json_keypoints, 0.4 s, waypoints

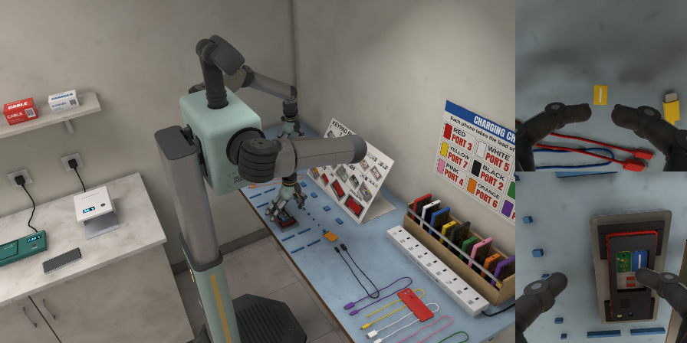R 298 23 902, -1 0 -100, -100 0 1, 63, tips 0 -41 139, 23 102 129, 0 39 140, -23 103 129. L 577 506 879, 2 1 -100, 100 -2 2, 17, tips 0 18 129, 23 -102 129, 0 -16 130, -23 -103 129. Base. Camera -286 -1141 2066, 29 75 -59, 90 -43 -10
{"right": {"points": [299.1, 22.9, 1022.5, 339.5, 23.0, 902.1, 256.3, 23.3, 902.9], "thumb": [0.0, -41.4, 139.2], "index": [23.0, 101.9, 129.1], "middle": [0.0, 39.5, 140.5], "ring": [-23.0, 102.7, 129.2]}, "left": {"points": [575.1, 504.1, 998.6, 595.8, 505.2, 879.0, 558.9, 506.0, 878.3], "thumb": [0.0, 18.4, 129.2], "index": [23.0, -102.4, 129.1], "middle": [0.0, -16.2, 130.4], "ring": [-23.0, -102.8, 128.8]}, "base": [0.0, 0.0, 0.000]}

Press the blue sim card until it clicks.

{"right": {"points": [298.7, 21.3, 1004.4, 339.2, 21.4, 883.9, 255.7, 21.5, 884.8], "thumb": [0.0, -41.2, 139.1], "index": [23.0, 101.7, 129.4], "middle": [0.0, 38.9, 140.1], "ring": [-23.0, 102.7, 129.4]}, "left": {"points": [575.2, 503.9, 998.5, 596.0, 505.1, 878.9, 558.9, 505.9, 878.2], "thumb": [0.0, 18.5, 129.3], "index": [23.0, -102.4, 129.2], "middle": [0.0, -16.5, 130.5], "ring": [-23.0, -103.0, 128.6]}, "base": [0.0, -0.1, 0.000]}
